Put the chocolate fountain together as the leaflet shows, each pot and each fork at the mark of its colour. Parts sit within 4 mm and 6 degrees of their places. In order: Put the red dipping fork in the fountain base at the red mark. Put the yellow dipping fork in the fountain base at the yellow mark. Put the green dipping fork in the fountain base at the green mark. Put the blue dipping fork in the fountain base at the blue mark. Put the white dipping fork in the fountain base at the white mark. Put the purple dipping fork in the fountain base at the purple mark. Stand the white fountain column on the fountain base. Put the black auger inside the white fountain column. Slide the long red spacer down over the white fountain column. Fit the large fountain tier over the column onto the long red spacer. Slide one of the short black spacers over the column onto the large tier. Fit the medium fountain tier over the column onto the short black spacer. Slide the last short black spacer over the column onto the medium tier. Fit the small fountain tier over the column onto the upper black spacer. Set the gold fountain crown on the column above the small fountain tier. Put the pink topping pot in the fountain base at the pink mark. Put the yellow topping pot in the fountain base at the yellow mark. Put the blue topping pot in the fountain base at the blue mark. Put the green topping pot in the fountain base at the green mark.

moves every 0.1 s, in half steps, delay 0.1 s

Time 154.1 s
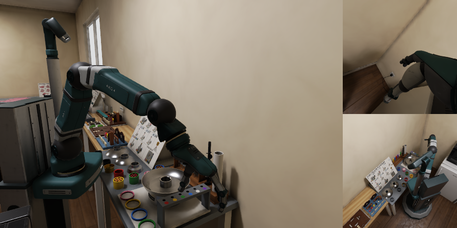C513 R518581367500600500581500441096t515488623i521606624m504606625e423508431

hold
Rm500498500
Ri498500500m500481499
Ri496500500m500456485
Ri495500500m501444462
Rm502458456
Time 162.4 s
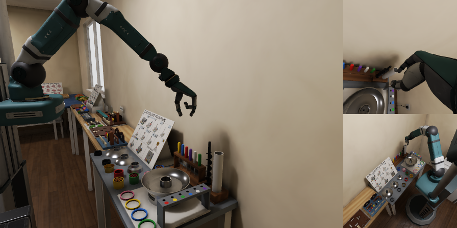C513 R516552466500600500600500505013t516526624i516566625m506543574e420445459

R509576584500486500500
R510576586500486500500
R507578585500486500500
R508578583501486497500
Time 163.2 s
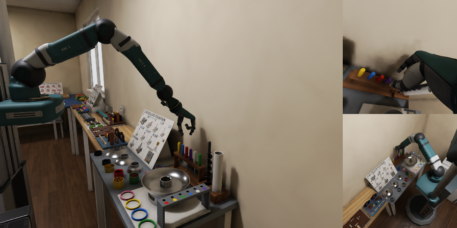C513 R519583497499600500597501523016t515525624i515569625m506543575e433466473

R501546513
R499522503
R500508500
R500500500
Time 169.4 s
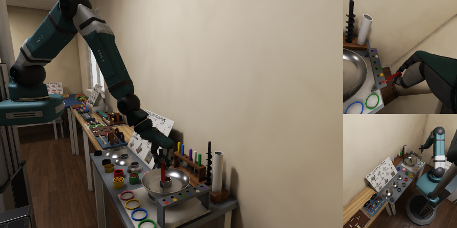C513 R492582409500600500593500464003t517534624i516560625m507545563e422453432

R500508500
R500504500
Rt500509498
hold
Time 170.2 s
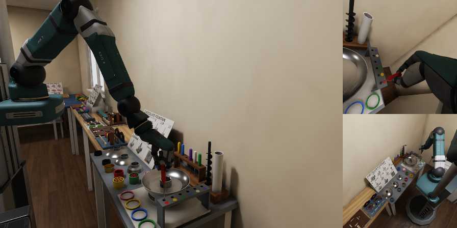C513 R492584409500600500593500464003t516534624i516560625m507545563e423455431

R502546499
R502558499501498502500
R501562502
R503558501
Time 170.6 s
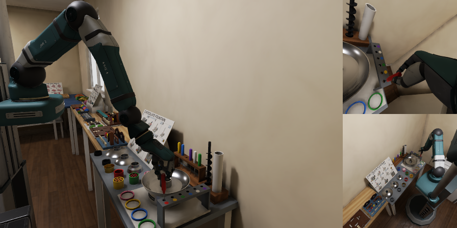C513 R493595409499600500594501465003t516534624i516560625m507545563e428463430

R500548500500498500500
R500534500
R500516500500500500500
hold
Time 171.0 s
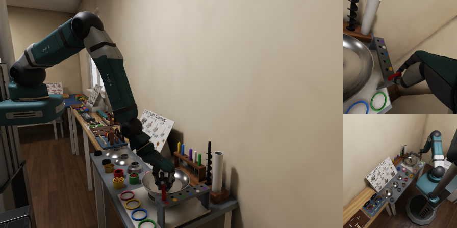C513 R493603409499600500594501466003t516534624i516560625m507545563e431469429

hold
R500502500t500507498i501493498
Rt500502499i500498499
R500502500t500499500i500501500
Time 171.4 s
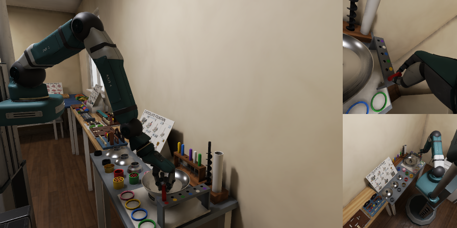C513 R493603409499600500594501465003t516534624i516560625m507545563e431469429

Rt500497500i500503500
Rt500495500i500505500
R500498500t500490500i500509500m500499505
R500478500t499492500i499506500m500499504
R500454500t499495500m500499509
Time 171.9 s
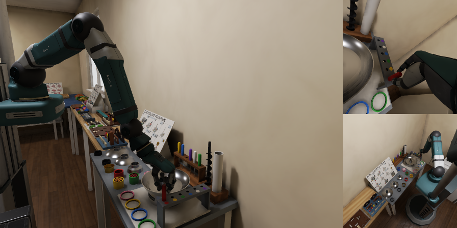C513 R493603409498600500594501465014t516527624i516567625m507544565e431468429

R500426500m500499507
R500412511500498500500m500500503
R507432547500490500500m500500502
R514466587500482500500m500500502
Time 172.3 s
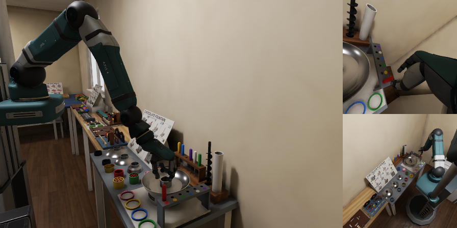C513 R493589410499600500594501466017t515524624i515569625m507543572e426459431

R521492610500478500500
R523502614500476500500
R520506617500476500500
R520506617502476499500
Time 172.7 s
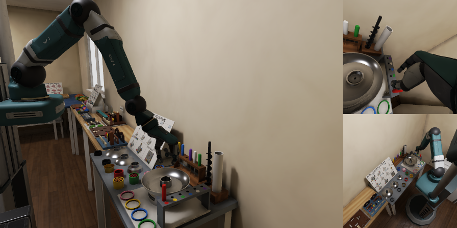C513 R497585432499600499598501482017t515524624i515569625m507543573e427455444

R520506619502478499500
R520506619502478499500
R520504617500478500500
R520504617500478500500
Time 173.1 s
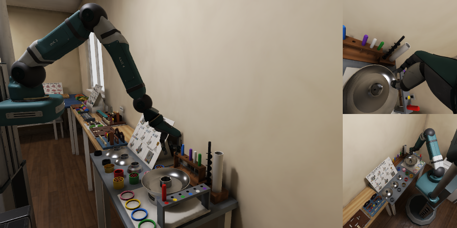C513 R501587456499600499600501498017t515524624i515569625m507543573e429457455

R520504617500478500500
R518504619502478499500
R520504619502480499500
R520504617502480499500
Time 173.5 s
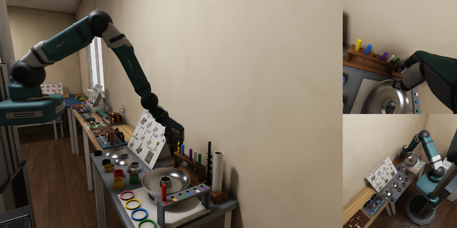C513 R505588479499600499599501514017t515524624i515569625m507543573e431461467

R519504615502480499500
R517504616502480499500
R517508611502482499500
R516512601501484497500
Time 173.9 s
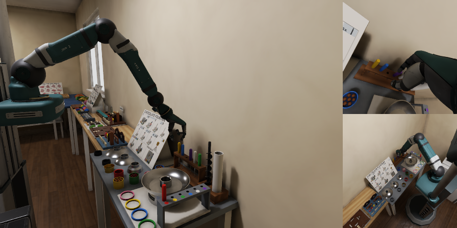C513 R508589503499600500596501528017t515524624i515569625m507543573e432466478

R511518573501488497500
R506522543
R501516519500498500500
R498506507
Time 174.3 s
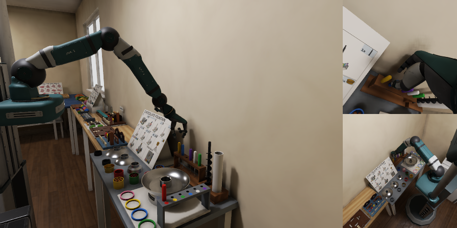C513 R511593516500600500594500535017t515524624i515569625m507543573e433472483

R498502501500500500500
hold
R500500500
hold
hold
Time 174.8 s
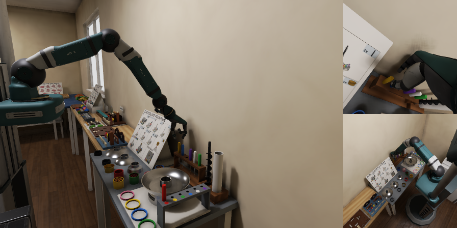C513 R511593516500600500594500535017t515524624i515569625m507543573e433472483

R500526500t500505500i500496500
R500552500
R502556499
R502540499t500504500i500496500
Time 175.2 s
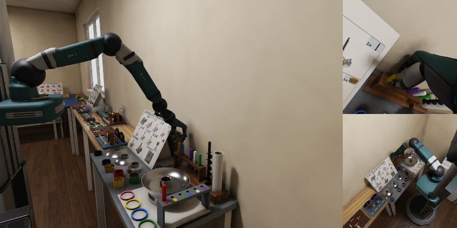C513 R511601516500600500594500535011t515528624i515566625m507543573e435478484

R499522498t500504500
Ri501496500
Rt500504500i501496500
Rt500504500
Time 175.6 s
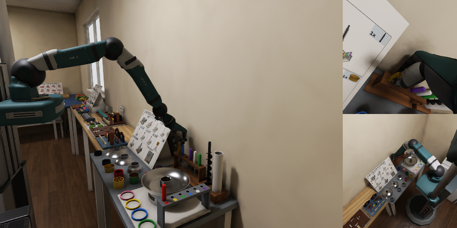C513 R511604516500600500594500535005t515532624i516562625m507543574e436480484

Rt500504500i500496500
Rt500501500i500499500
Rt500504498i500495498m500501499
Rt501509497i501491497m500500497
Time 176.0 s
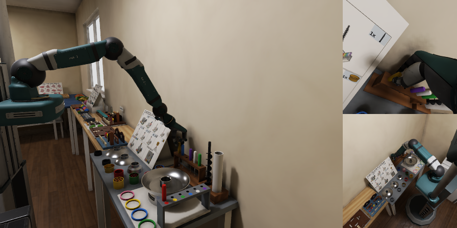C513 R511604516500600500594500535004t515533624i516561625m507543573e436480484

hold
Rt501510497i502491497m500500497
Rm500500497
Rm500500497
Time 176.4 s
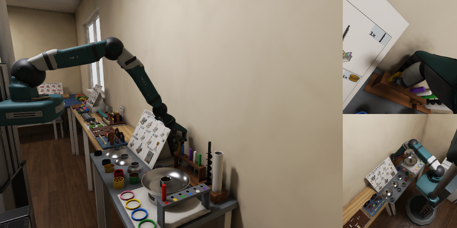C513 R511604516500600500594500535002t515534624i516559625m507543570e436480484

R500496500m500500497
R500480500
R500460500m500500497
R500432500
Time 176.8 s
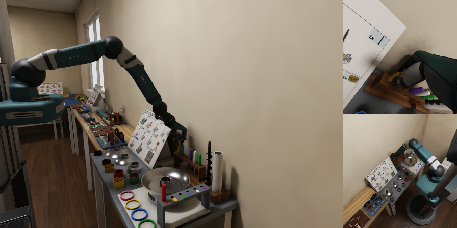C513 R511600516500600500594500535002t515534624i516560625m507544567e435477484

R500412500m500500497
R500402500
R498398501
R499394498m500501499
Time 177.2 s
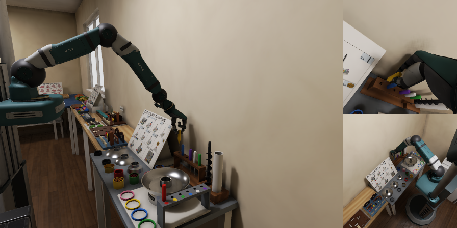C513 R511583516501600500594499535002t515534624i516560625m507544564e430467482

R496398489500502500500
R484440455500506500500
R471486419501512502500
R465516400501516502500
